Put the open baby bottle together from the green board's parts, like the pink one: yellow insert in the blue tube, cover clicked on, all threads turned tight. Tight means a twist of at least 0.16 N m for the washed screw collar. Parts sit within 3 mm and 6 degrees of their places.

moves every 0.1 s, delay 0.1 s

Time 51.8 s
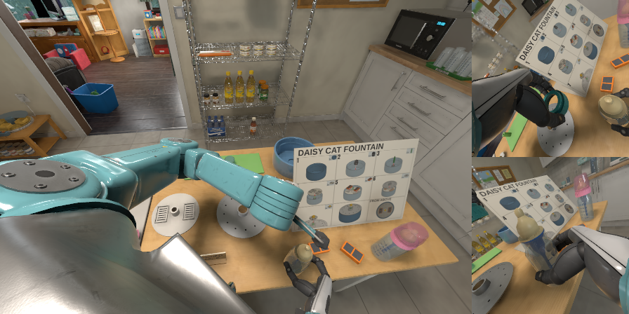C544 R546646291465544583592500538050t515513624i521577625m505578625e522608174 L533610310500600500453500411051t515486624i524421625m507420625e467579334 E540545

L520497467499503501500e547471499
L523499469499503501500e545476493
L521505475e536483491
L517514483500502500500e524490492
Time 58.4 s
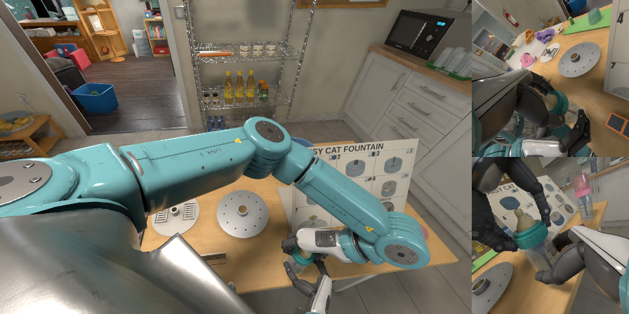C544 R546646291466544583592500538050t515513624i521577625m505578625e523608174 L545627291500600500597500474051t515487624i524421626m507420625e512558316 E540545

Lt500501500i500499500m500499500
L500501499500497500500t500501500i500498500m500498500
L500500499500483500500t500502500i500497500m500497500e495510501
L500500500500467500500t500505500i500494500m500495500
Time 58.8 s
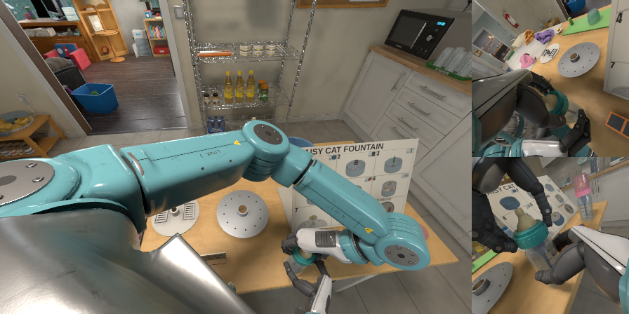C544 R546646291466544583592500538050t516513624i521577625m505578625e523608174 L545627291500600500597500477055t515489624i524419626m507418625e512560316 E540545

L499500501500454500500i500495500
L500500501500447500500t500503500
L500500500500445500500t500501500
L500500500500445500500t500499500
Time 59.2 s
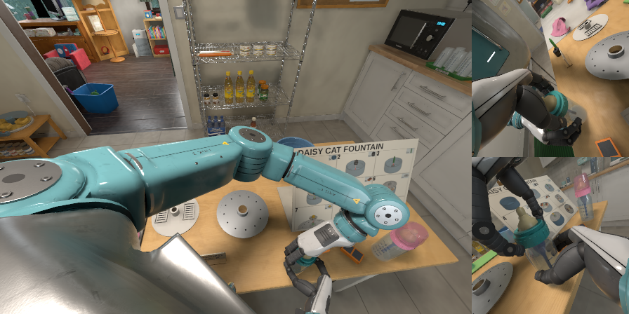C544 R546646291465544583592500539050t517513624i521577625m505578625e523608174 L545627291500600500589500545064t515493624i524414626m507414625e506565320 E540545

L499500499500445501500t500499500
L500499500500445500500
L500499500500445500500
L500500500500445500500
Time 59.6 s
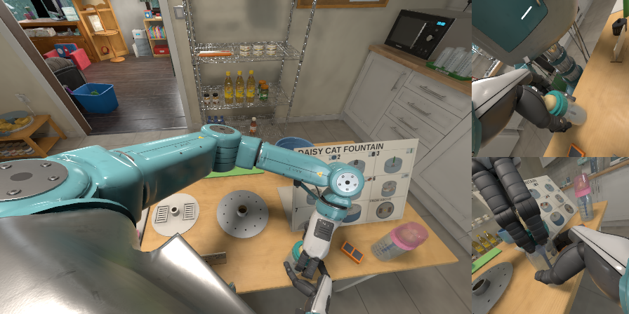C544 R546646291465544583592500539050t517513624i521577625m505578625e523608174 L545627291499600500528500596064t515493624i524414626m507414625e491569330 E540545

L500500499500445500500
L500499499500445499500
L500499499500446499500e458509506
L500499499500449499500t500496500i500502500m500503500e463522495
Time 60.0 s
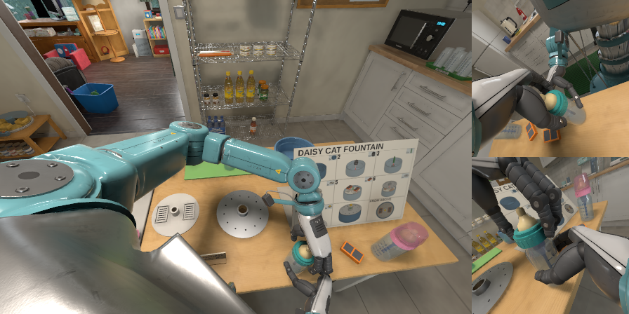C544 R546646291465544583592500539050t517513624i521577625m505578625e523608174 L545627291499600501449499586064t515493624i524414626m507414625e472572337 E540545

L501499498500462499500t500494500i500504500m500505500e474529487
L502499498500475499500i500504500m500505500e482544472
L502500499500481499500t500495500i500504500m500505500e486559453
L500501500500481500500t500501500i500505500m500505500e490559442
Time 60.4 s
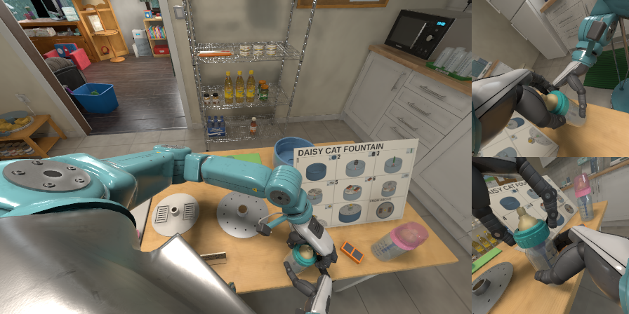C544 R546646291465544583592500539050t517513624i521577625m505578625e523608174 L546626291500600499413500550056t515488624i524417626m507418625e460584331 E540545

L498501501501487500500t500501500i500505500m500505500e495537457
Li500505500m500500499
L500501500501499500500t501494500i500501500m500502500
Lt501487499i499502499m500504499
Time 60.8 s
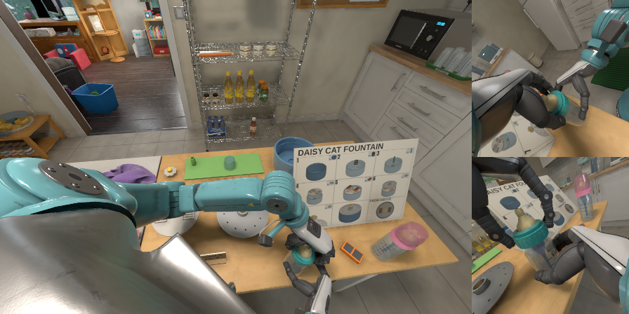C544 R546646291465544583592500539050t516512624i521577625m505578625e523608174 L546626291500600499407500536054t514490624i524421626m507421625e457601314 E540545

R500500500500500501500 Lt502481498i499505499m500508499
R500500500t502537490 Li499507499
Li499509499m500510498
L500500500500501500500
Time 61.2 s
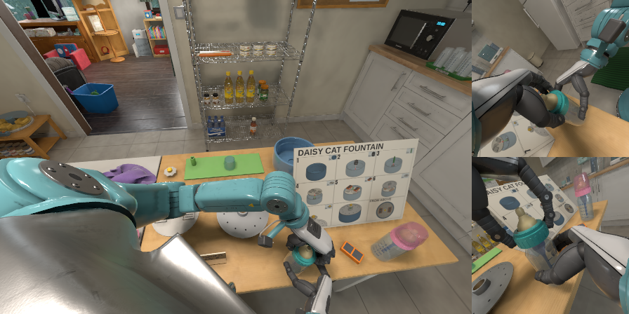C544 R546646291465544583592500539050t516513624i521577625m505578625e523608174 L546626291500600500407500536051t514487624i524420625m507421625e457601314 E540545

L500500500500513500500e506501498
L500500500500528500500
L500501499500541500500
L499501500500550500500
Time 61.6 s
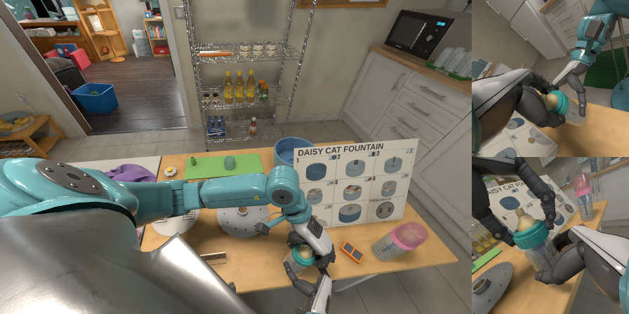C544 R546646291465544583592500539050t516512624i521577625m505578625e523608174 L546626291500600500420500560051t515487624i524421625m507421625e460600315 E540545

L499500500499554500500
L500500500499556500500
L500500500500556500500
L499500499500556500500e547473503
